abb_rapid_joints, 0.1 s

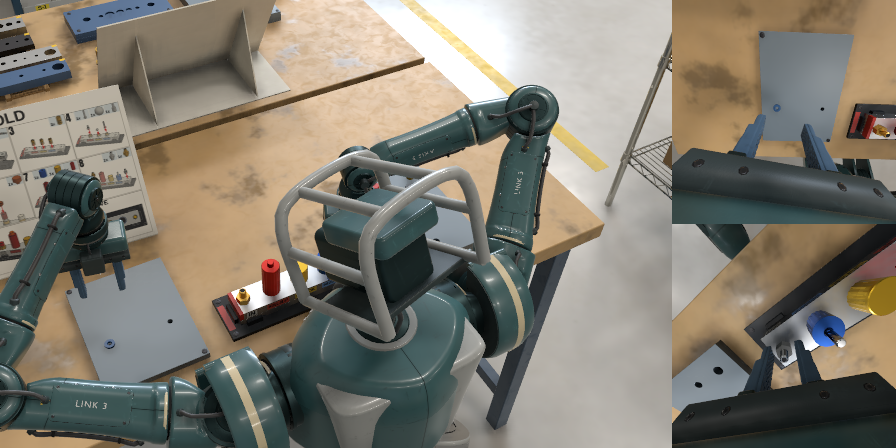R joints 135 39 -119 128 -61 73 99, 325 -134 55, 0 0 -100, 40 92 0, 30. L joints 122 66 -93 110 112 -110 35, 378 314 146, 1 0 -100, -19 -98 0, 50. Torso joints 255. Base. Camera -505 400 1138, 60 -36 -72, -48 -87 3
T_ROB_R: MoveAbsJ [135.3,38.8,-118.7,127.7,-60.6,72.6,99.0], vmax, fine, tool0;
T_ROB_R: g_MoveTo 29.9;
T_ROB_L: MoveAbsJ [122.2,66.4,-93.5,109.7,111.5,-109.5,35.4], vmax, fine, tool0;
T_ROB_L: g_MoveTo 50.5;
Set_torso [255.0];
Set_base [0.0,0.0,0.0];

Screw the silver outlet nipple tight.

T_ROB_R: MoveAbsJ [131.8,40.1,-115.1,127.7,-62.4,75.1,73.6], vmax, fine, tool0;
T_ROB_L: MoveAbsJ [122.1,66.4,-93.5,109.7,111.4,-109.4,35.4], vmax, fine, tool0;
Set_base [-0.2,-0.1,0.0];
